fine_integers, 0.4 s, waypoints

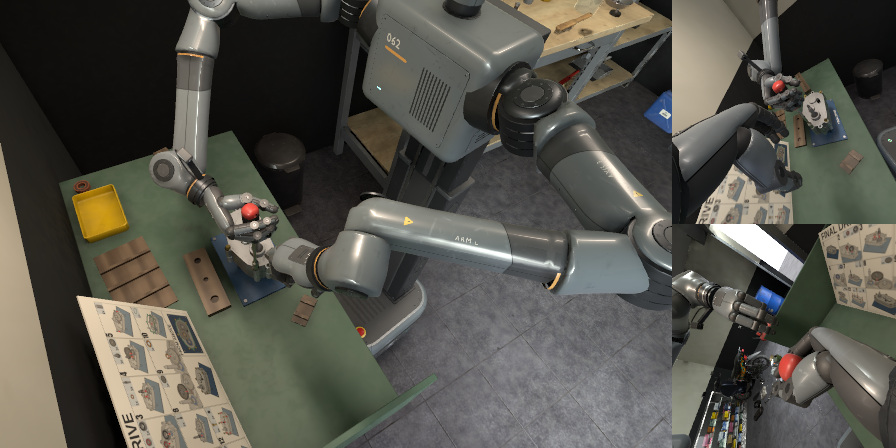R 455 -6 1149, -83 56 0, 52 77 -37, 4, tips 17 31 123, 24 51 125, 6 52 124, -14 62 121. L 492 140 1164, 0 -1 -100, -22 97 -1, 58, tips 16 -9 124, 27 -84 125, 6 -84 125, -13 -40 67. Base. Camera 698 393 1807, -42 -39 -82, -77 62 10
45493,-649,114889,-7398,-13892,-1669,440,1696,3071,12321,2383,5106,12464,560,5216,12423,-1392,6205,12088,49165,14021,116421,-3550,31206,-112,5766,1644,-940,12351,2689,-8352,12492,560,-8361,12468,-1311,-4034,6694,0,0,0

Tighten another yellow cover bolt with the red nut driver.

45815,-229,114879,-8192,-13478,-2557,0,1796,4471,12021,2362,4249,12155,560,5116,12323,-1390,5876,11993,49143,14013,116421,-3550,31207,-114,5754,1652,-911,12350,2743,-8368,12494,560,-8382,12471,-1313,-4031,6668,1,-5,6
